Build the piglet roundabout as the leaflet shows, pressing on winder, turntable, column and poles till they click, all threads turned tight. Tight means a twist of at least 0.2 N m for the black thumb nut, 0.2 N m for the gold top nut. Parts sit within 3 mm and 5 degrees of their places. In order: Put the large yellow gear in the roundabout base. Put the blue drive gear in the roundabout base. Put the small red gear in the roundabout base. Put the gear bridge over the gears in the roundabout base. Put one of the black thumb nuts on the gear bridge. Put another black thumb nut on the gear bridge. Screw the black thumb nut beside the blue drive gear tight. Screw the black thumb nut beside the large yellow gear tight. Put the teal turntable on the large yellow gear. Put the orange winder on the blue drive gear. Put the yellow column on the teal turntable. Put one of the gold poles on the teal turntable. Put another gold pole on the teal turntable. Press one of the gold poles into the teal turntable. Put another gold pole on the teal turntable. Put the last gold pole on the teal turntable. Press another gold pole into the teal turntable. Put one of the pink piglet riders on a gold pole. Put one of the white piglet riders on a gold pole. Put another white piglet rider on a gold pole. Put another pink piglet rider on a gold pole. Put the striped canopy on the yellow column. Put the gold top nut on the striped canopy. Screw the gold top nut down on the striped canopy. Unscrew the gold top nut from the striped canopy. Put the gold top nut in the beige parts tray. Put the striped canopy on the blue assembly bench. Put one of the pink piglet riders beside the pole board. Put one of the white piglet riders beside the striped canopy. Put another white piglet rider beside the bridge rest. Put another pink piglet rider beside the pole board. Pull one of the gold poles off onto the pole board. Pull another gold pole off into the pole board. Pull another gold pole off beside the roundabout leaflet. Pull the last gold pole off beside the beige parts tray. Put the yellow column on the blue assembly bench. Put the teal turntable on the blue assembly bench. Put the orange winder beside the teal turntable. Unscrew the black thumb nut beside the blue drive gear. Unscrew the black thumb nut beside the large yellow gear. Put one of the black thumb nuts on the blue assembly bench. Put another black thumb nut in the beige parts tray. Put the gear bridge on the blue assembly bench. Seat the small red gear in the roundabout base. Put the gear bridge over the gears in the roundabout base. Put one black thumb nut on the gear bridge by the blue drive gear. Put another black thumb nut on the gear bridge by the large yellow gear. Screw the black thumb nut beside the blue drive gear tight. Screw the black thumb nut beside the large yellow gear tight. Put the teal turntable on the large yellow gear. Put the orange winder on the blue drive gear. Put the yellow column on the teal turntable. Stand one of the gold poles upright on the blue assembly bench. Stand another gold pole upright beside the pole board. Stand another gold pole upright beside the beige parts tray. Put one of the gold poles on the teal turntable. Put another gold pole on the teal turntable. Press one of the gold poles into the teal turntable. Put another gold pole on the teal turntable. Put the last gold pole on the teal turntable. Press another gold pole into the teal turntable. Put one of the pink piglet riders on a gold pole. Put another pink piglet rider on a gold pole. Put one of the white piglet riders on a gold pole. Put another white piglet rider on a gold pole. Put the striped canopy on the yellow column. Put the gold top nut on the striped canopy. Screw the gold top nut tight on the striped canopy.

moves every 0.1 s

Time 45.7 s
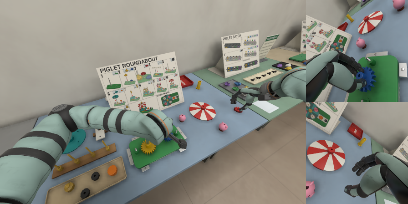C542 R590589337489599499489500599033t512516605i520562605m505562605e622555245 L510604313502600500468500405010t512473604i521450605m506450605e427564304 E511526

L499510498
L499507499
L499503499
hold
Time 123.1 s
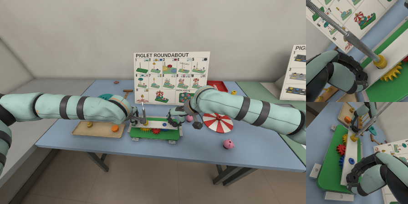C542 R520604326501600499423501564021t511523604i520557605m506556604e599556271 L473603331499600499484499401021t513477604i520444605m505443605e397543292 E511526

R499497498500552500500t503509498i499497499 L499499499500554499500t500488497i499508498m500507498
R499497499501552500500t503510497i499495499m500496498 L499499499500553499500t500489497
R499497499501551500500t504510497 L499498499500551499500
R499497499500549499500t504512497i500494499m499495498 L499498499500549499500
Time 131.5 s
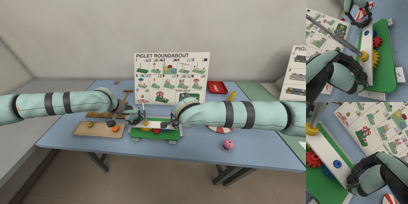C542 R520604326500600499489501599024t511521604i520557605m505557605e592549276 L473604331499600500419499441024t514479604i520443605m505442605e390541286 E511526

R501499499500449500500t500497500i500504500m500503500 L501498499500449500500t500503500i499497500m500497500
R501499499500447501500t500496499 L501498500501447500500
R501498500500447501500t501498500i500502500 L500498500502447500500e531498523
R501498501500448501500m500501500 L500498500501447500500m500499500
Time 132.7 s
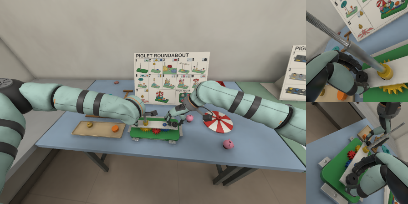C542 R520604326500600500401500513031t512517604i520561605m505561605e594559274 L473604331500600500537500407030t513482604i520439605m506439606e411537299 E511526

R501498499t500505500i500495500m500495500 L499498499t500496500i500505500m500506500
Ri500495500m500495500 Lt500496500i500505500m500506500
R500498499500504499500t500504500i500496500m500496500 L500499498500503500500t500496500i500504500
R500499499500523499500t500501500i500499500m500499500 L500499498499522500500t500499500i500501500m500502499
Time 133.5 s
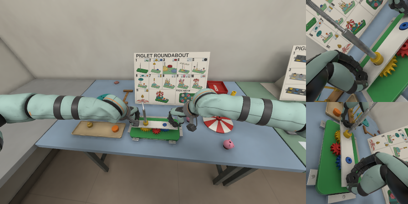C542 R520604326501600499437501578020t511523604i520556605m506555605e598549272 L473604331499600499464498407020t513477604i520444605m505445605e395541290 E511526

R499497499501552500500 L500499498500552499500t500488497
R499497499501550500500 L499498498500550499500i499507498
R499497499501549500500 L499498499500548499500
R499497499501535499500 L500498499500535498500e502516504
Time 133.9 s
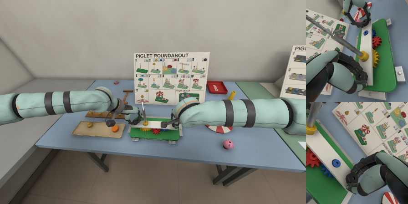C542 R520604326499600499509501600019t511522604i521555605m506554605e587544278 L473604331498600500410498457020t513477604i520444605m505445606e390541286 E511526

R499497499501515499500 L501498499500516498500
Rt505514496m499495498
Lt500490497i500506499m500507497
Lt500492498i500505499m500505498
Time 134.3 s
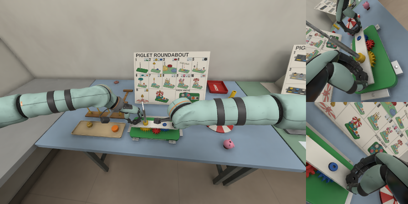C542 R520604326500600500522500598019t511522604i520554605m505554605e584542279 L473603331500600500404500470020t513478604i520444605m505446606e390544286 E511526

hold
Rt504510498i499496499m500496499 L500498498500499500500t500494499i499503500m500503499
R499497499500497500500t501503500i500499500m500499500 L500498498500497500500t500498500i500501500m500501500
R499497499500490500500t500499500i500501500m500501500 L500498499500490500500t500501500i500499500m500499500
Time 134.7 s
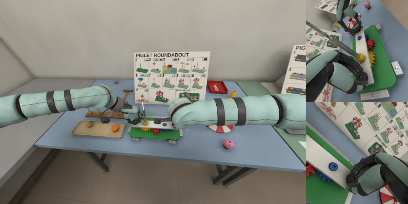C542 R520604326500600500520500598020t511522604i520555605m505554606e585542279 L473603331500600500405500468021t513478604i520444606m505445606e390544286 E511526

R499498499500474500500t500499500i500501500m500501500 L500499499500474501500t500501500
R500498499500459500500t500498500i500502500m500502500 L500499498500460501500t500502500i500498500m500498500
R501498498500452500500t500498500i500503500m500502500 L501498498500452500500t500503500i500497500m500498500
R501499498500449501500t500496500i500504500m500504500 L501498499501448500500i500496500m500498500
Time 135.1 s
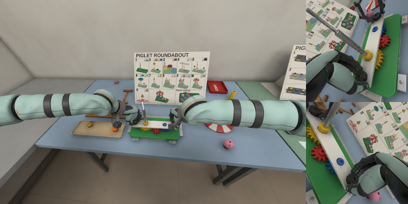C542 R520603326501600499467501594025t511520605i520557605m505557606e595547274 L473604331499600498435498424026t513480605i520442606m505441606e391541287 E511526

R501499499500447501500t500497500 L501498500502447500500m500498499
R501498500500447501500i500502500 L501498500501447500500i500499500
R501498501500448501500t501500500m500502500 L501498499501447501500m500498500
R500498500500450502500i500501500 L500498499501450502500m500499500
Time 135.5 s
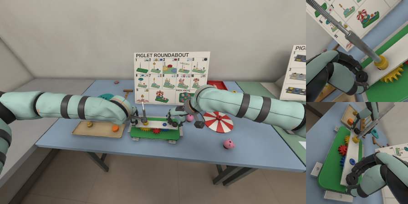C542 R520603326502600500409502542031t511517605i520560605m505560606e598553272 L473604331501600499510499401030t513482604i520439605m505440605e403541296 E511526

R499498499500467502500 L500497499501468501500
R499498498500488501500t501500500
L500498498500498501500m501500500
L500498498
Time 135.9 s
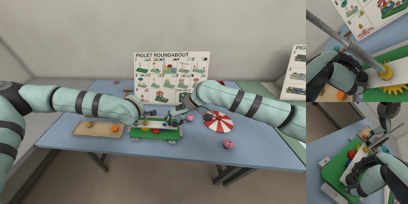C542 R520603326500600500401500513031t512517605i520561605m505561606e595557274 L473603331500600500538500408030t513482604i520439605m505439606e410539299 E511526

hold
Rt500503500i500497500m500497500 Lt500498500i500503500m500503500
Rt500506500i500494500m500494500 Lt500495500i500506500m500506500
L500498498500500501500
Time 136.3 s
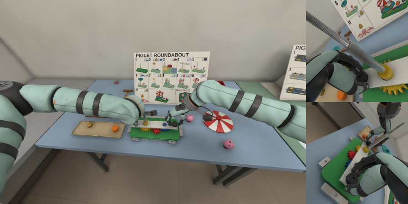C542 R520603326500600500401500514027t512520605i520558606m505559606e594557274 L473603331500600500538500408026t513480605i520442606m506442606e410539299 E511526

Rt500505500i500496500m501495500 L500498498t500495500i500504500m500504500
R500499499500502500500t501504499i499499499m500498499 L500499498500503500500t500497499i499502499m500502499
R500499499500521500500t501509498i499497499m500497498 L500499498500521500500t500493498i499504499m499505498e482506492
R501499499500542499500t501514496i499494498m500495497 L500499499499541500500t501488497i499506498m499507497
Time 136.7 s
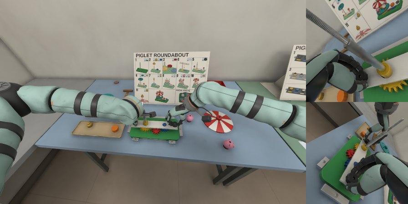C542 R520604326500600499404501527021t513522605i520556605m505555605e596555273 L473604331499600500525500403021t513477604i520444605m505443606e407540298 E511526

R500498498501551499500 L499498498500551500500
R499498498501552500500t501513496i499492498m500494498 L499498499500553499500t500488497i499508498m500508497
R499498499500551501500 L499499499500553499500
R500498499500552501500t503513496 L499499498500553500500
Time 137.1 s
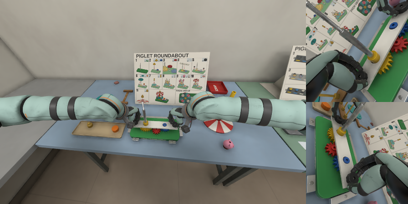C542 R520604326501600499450501587019t511523604i521555605m505555605e597546273 L473604331498600499449499414019t514476604i520445605m505443605e392543288 E511526

R500498499501551500500 L499499499500551499500
R500498499501550499500 L499498499500550499500
R499497499500539499500 L500498500501538498500
R499497499500519499500t504513497 L501498500500518498500
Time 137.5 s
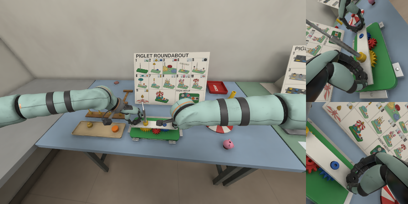C542 R520604326499600500518500598019t511523604i521555605m505555605e585541279 L473604331499600501406500466019t513476604i520445605m505444605e390544286 E511526

hold
L501498499500501500500t499490497i499506498m500506498
Lt498492498i499504499m500505499
hold
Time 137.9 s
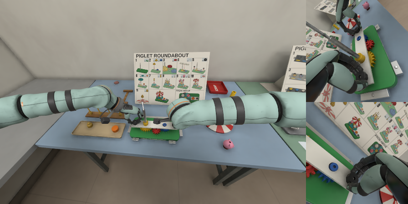C542 R520604326500600500523500597019t511523604i521555605m505555605e583540279 L473604331500600500404500471020t513477604i520445605m505444605e390544287 E511526

R500498499500498500500t503507498i499497499m500497499 L500498498500498500500t499496499i500502499m500502499
R500498499500495500500t499500500i500499500m500499500 L500498499500495500500t500499500i500501500m500500499
R500498499500484500500t500499500i500501500m500501500 L500498499500484501500t501501500i500499500m500499500
R500498499500468500500t500499500i500502500m500502500 L500499498500468501500t501501500i500498500m500499500
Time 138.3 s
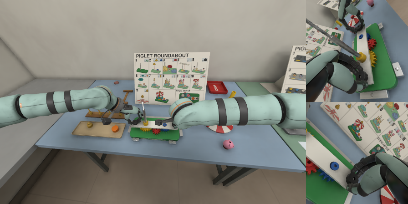C542 R520604326500600500511500599022t511521604i521555605m505556605e586542278 L473604331499600500409499459022t513478605i520444605m505442605e390543286 E511526

R500498498500456500500t501498500i500503500m500503500 L500499498500456500500t500502500i500498500m500498500
R501499498500450500500t500498500i500503500m500503500 L501498499501450500500t500503500i500498500m500498500
R501499499500448500500t500497500i500503500m500503500 L501498500501448500500t500504500i500497500m500497499
R501499500500448501500 L501498500501447500500t500503500e528498522
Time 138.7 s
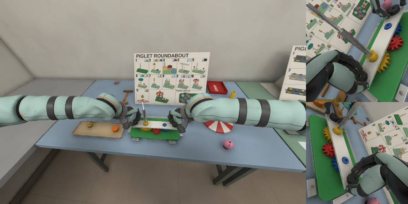C542 R520604326502600500442501581028t511519604i521559605m505559605e597547273 L473604331499600499458499409027t513481604i520441605m505440605e393542289 E511526

R501499500500447501500i500502500 L501498499501447500500m500499500
R501498500500447501500t501499500 L501498499501447501500
R500498500499456502500t501500500 L501498499500456501500
R500498499499476502500t501500500i499501500 L500498498500476502500t499500500
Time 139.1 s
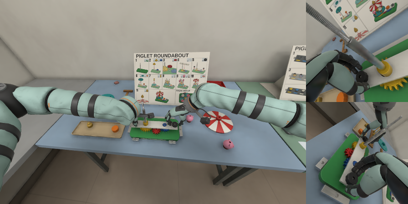C542 R520604326501600500402501520030t512518604i521560605m505560605e595555274 L473604331501600500532499405030t513482604i521439605m505439605e408539298 E511526

R499498498500493501500m500501500 L500498498
hold
hold
L500499499500500500500
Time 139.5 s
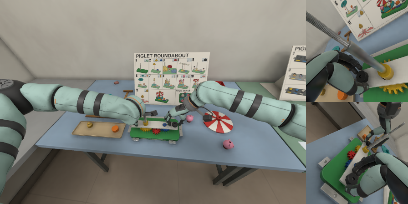C542 R520604326500600500401500514031t512518604i520561605m505561605e595556274 L473604331499600500538500407031t513482604i521439605m505439605e411538300 E511526

Rt501502500i500499500m500498500 L500499499t500498500i499502500m500502500
Rt501505500i500495500m500495500 Lt500495500i499506500m500505500
Rm500495500 L500498498500500499500t500495500m500505500
R501498498t500505500i500495500m500495500 Lt500495500i500505500m500505500
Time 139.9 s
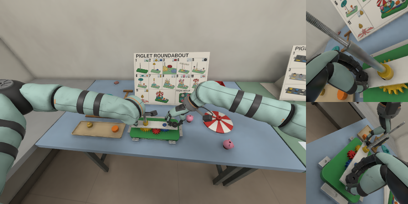C542 R520604326500600500401500514025t513520605i520558605m505557605e594556274 L473604331500600500538500407023t513479605i520443606m505443606e410538299 E511526

R500499498500501499500t500502500i501500500m500499500 L500499498500502500500t500498499i500502499m500501499
R500499499499519499500t500505499i500499500m500498499 L500499499500519500500t501493498i500504498m500503498
R500499499500541499500t501510497i499497499m500496498 L500499499500540500500t501488497i499507498m500505498
R500498498501550500500t501513496i499495498m500494497 L499498498500550500500m500505498
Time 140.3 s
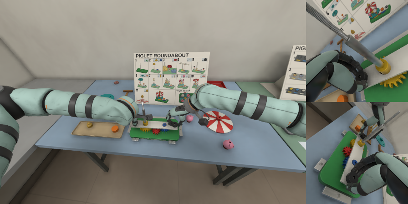C542 R520604326502600499410502543021t512522604i520557605m505556605e597551272 L473604331500600499509499400020t513477604i520444605m505444605e403541296 E511526

R499497497500551501500t502511497i499494498m500495498 L499498498500553499500t500488497m500506498e464504476
R499497498500552501500t503512497i499493498m500493498 L499499499500553499500i499507498
R499497499501552500500 L499499499500552499500t500490497
R499497499501550500500 L500499499500551499500
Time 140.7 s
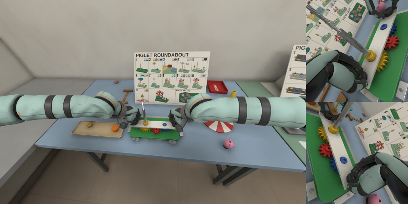C542 R520604326500600499467501594020t511523604i520556605m505555605e594542274 L473604330499600499435498424019t513476604i520444605m505444605e391541287 E511526

R499497499501549499500t504512497 L500498499500549499500
R500497499501540499500 L500498500500540499500
R500497499501521499500 L501498499500521498500
L501498499501506499500
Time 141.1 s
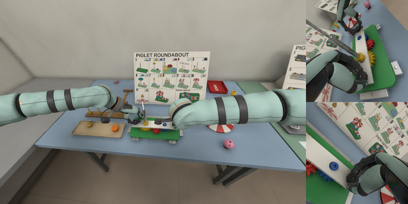C542 R520604326499600500521500598020t512523604i520555605m505555605e584538279 L473604331500600499405500470019t513476604i520444605m505444605e391543286 E511526

R500497499
hold
Rt502508498i500496499m500497498 L501498498500499500500t500493498i499504499m500503499
R500497499500497500500t500501500i500499500m500499500 L501498498500496500500t500499500i500501500m500501500
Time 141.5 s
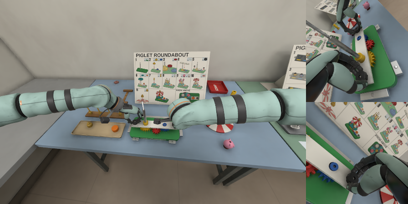C542 R520604326499600500522500598020t512523604i520556605m505555605e583538279 L473604331500600500405500470020t513477604i520445605m505444605e390543286 E511526

R500497499500487500500t500499500i500501500m500501500 L500498499500487500500t500501500i500499500m500499500
R500497499500470500500t500499500i500502500m500502500 L500498499500471501500t500501500i500498500m500498500
R500498499500457500500t500498500i500502500m500502500 L500499498500458501500t500502500i500498500m500498500
R501499499500452500500t500498500i500503500m500502500 L501499498500452500500t500503500i500498500m500498500
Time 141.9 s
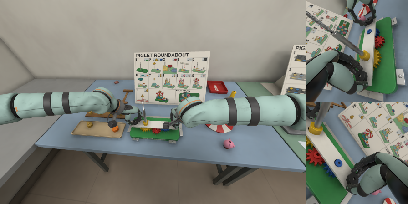C542 R520604326500600499482501598024t512520604i520557605m505557605e592542275 L473604331499600499424499435024t513478604i520442605m505442605e390540286 E511526

R501499499500450500500t500497500m500503500 L501498499501450499500i500498500m500498500
R501498499500450501500t500498500i500501500m500502500 L501498500501449500500
R501498500500450501500m500502500 L500498500501449500500e531497523
R501498501500449501500t501499500i500501500 L501498499501449501500t500501500
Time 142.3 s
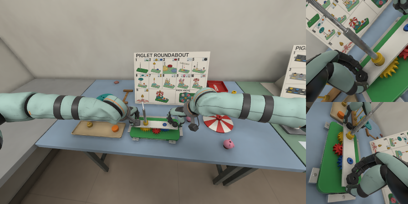C542 R520604326502600499419502559029t511518604i520559605m505560605e598547272 L473604331501600499490499400028t513481604i520440605m505440605e399540293 E511526

R500498500500450502500 L501498499500451501500t500501500m501500500
R500499498500467502500 L501498499500468501500i500499500
R499499498500488501500i500501500 L500498498500488502500t500501500m501499500
R499498498500498500500
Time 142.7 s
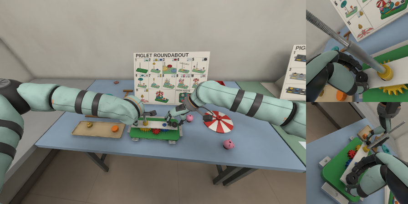C542 R520604326500600500401500514030t512518604i520560605m505561605e594554274 L473604331501600500538500407029t513481604i520439605m505440605e410537299 E511526

hold
L500498499500500500500
hold
Rt500505500i500496500m500495500 Lt500496500i500505500m500505500
